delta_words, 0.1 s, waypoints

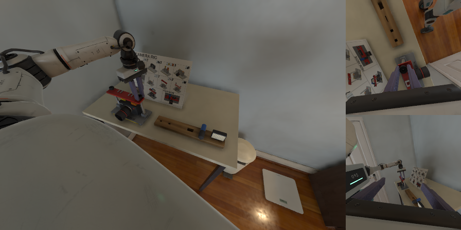R 354 167 106, -77 7 63, 61 34 71, 128. L -178 392 490, 0 100 0, -60 0 -80, 26. Base. Head 38 48. Camera 1362, 0 74 67, 100 0 0

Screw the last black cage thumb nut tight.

R right 0 cw 1 L left 1 up 1 cw 41 tipleft 1 close 26 B501500499 E497500
